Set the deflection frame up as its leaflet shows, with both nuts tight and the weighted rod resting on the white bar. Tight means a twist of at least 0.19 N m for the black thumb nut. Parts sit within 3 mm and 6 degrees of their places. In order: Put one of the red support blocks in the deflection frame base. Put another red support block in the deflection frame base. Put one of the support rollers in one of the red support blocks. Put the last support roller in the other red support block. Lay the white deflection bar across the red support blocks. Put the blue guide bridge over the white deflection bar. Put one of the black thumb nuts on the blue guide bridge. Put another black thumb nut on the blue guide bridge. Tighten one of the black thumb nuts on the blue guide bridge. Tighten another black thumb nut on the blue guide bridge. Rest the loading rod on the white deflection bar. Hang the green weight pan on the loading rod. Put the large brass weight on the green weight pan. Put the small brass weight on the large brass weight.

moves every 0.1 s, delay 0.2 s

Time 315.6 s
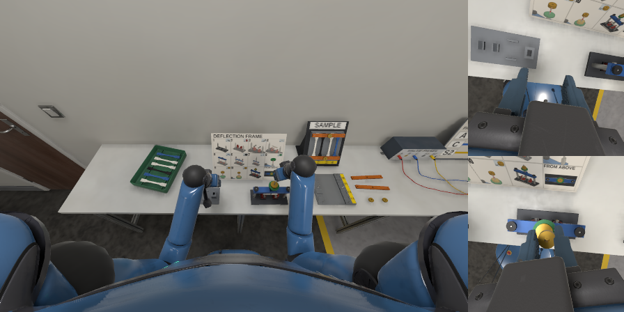C554 R552666339492594533597499525025e555655254 L471669333510593535599490497050e447655247 E500554

L447511495499498507500
L449518493495499506500
L453525492491499505500
L461534493488499504500
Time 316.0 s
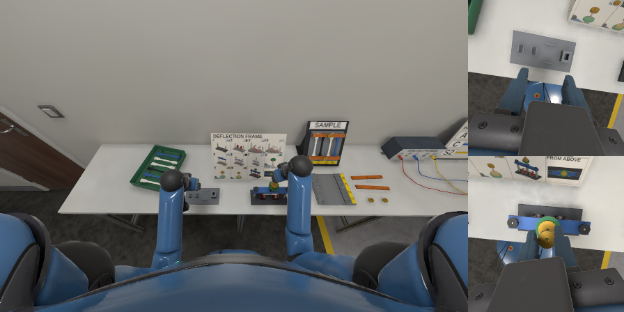C554 R552668339492595530597500525025e555655254 L446675330501595530600499499050e447655241 E500554

L470539494486500503500
L482535495486500501500
R500500500 L492527496487500499500
L497519497489500499500
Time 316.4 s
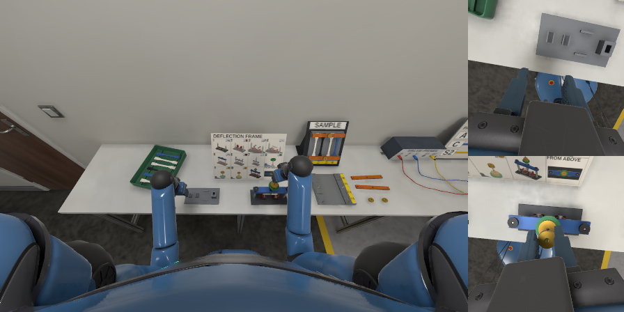C554 R552668339492595530597500525025e555655253 L435690327499599510600501499050e447655244 E500554

L499512498492500499500
L500506498
L500501499499499500500
hold
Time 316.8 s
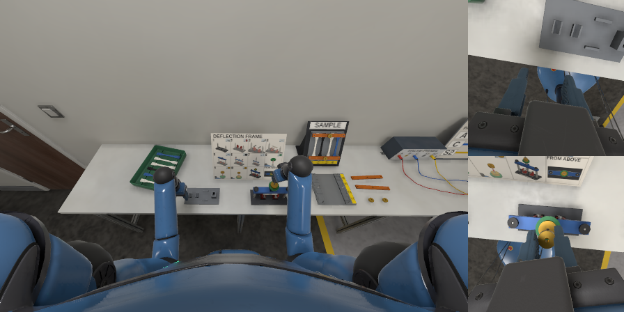C554 R552668339492595530597500525025e555655253 L434695326500600500600500499050e446655249 E500554

L500500500500500500500
hold
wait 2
R501500501
hold
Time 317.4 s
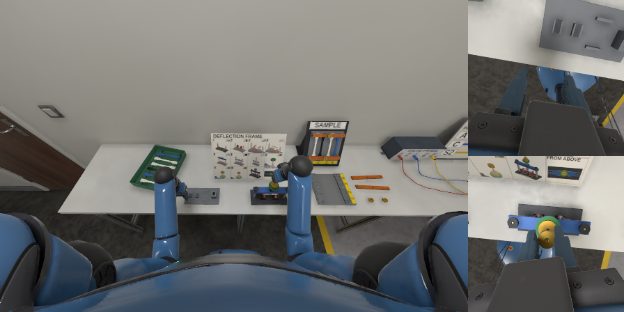C554 R552668339492595530597500525025e555655253 L434695326500600500600500499050e446655249 E500554

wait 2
R499500499
R499502500499500501500
R499504500
R500504500
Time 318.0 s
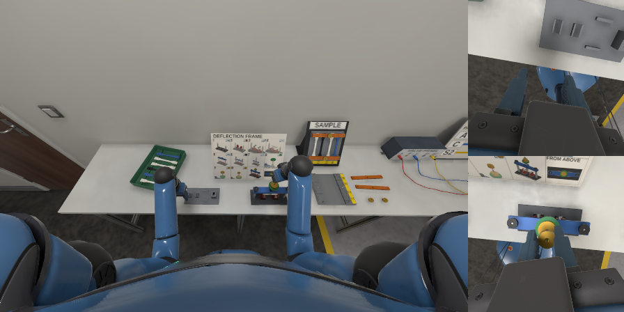C554 R552668339492595530597500525025e555655254 L434695326500600500600500499050e446655249 E500554

R500504500
R500504500
R500504500
R500504500
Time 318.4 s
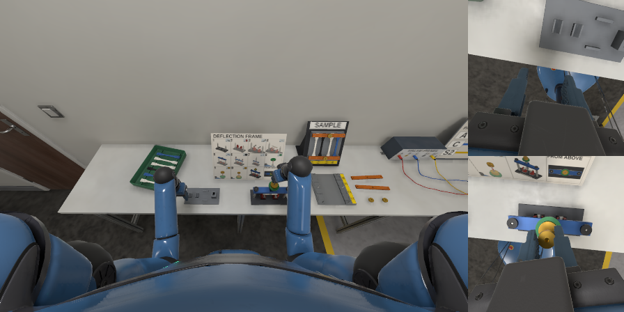C554 R552670339492595529597501525025e555655253 L434695326500600500600500499050e446655249 E500554

R500505500
R500505500
R500504500
R500503499
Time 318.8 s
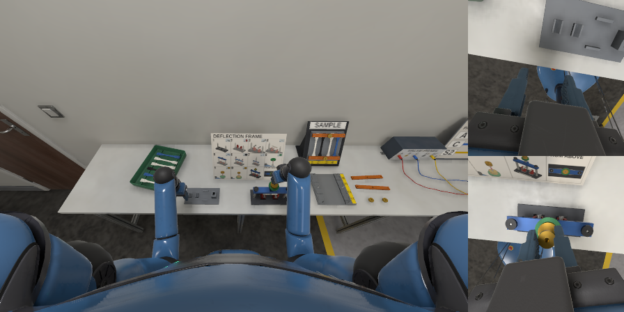C554 R552673339492595530597501525025e555655252 L434695326500600500600500499050e446655249 E500554

R500503499
R500504500
R500504500
R500504500
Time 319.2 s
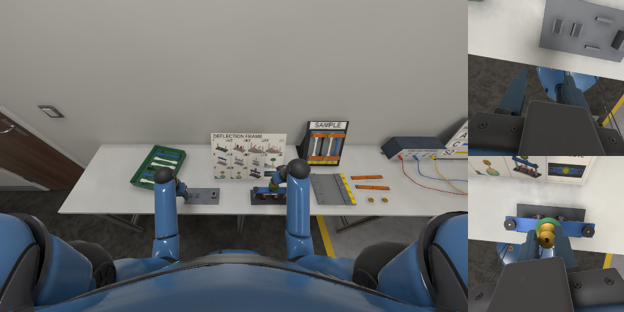C554 R552674339492595530597501525025e555655251 L434695326500600500600500499050e446655249 E500554

R500504500
R500504500
R500504499
R500504499
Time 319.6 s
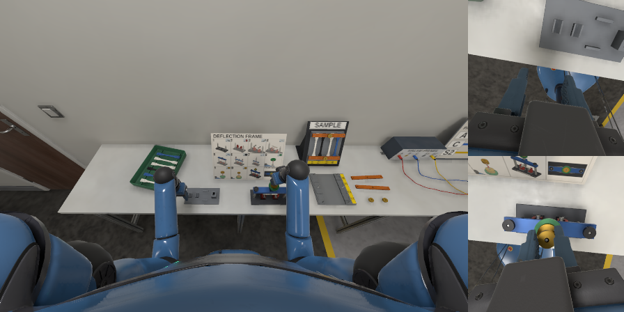C554 R552676339492595530597501525025e555655250 L434695326500600500600500499050e446655249 E500554

R500504500
R500504500
R500504500
R500505500
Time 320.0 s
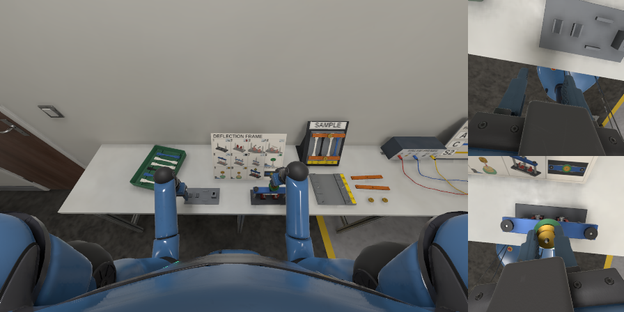C554 R552678339492595530597501525025e555655249 L434695326500600500600500499050e446655249 E500554

R500504500500499500515
hold
hold
hold
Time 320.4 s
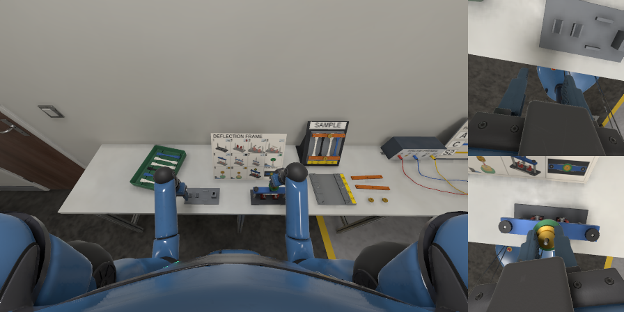C554 R552680339491595530597501526025e555655248 L434695326500600500600500499050e446655249 E500554

hold
hold
hold
hold
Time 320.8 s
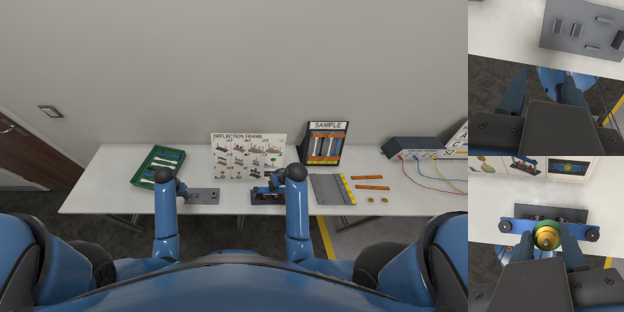C554 R552680339491595530597501526040e555655248 L434695326500600500600500499050e446655249 E500554

R500489499
R498479498500500500530
R492477489
R485480478
R479490467
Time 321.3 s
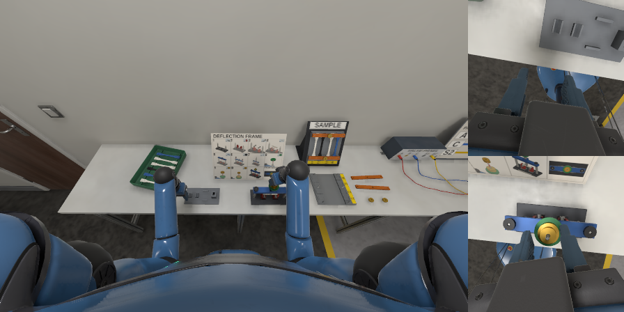C554 R550673337491595530597501526049e555655249 L434695326500600500600500499050e446655249 E500554

R475502460
R473508458
R473510458
R473512459
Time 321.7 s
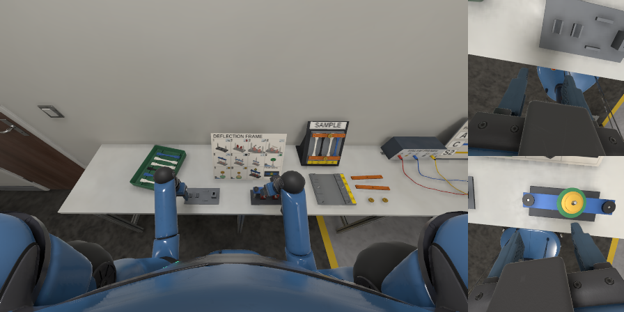C554 R539672321492595530597500526070e557655234 L434695326500600500600500499050e446655250 E500554

R474514461
R477513464
R479511468
R483508475
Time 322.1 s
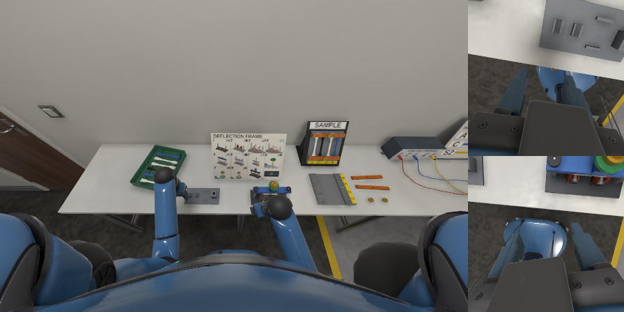C554 R528678303492595530597500526070e568651220 L434695326500600500600500499050e446655249 E500554

R488506483
R494503492
hold
hold
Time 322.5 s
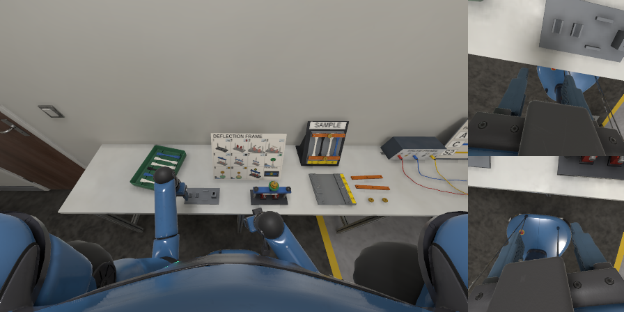C554 R523680296492595530597500526070e576649219 L434695326500600500600500499050e446655250 E500554

R500500500
hold
hold
hold
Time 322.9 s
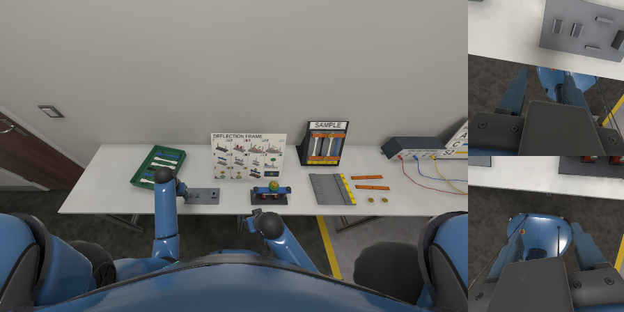C554 R523680295491595530597501526070e576649219 L434695326500600500600500499050e446655249 E500554

hold
hold
hold
hold
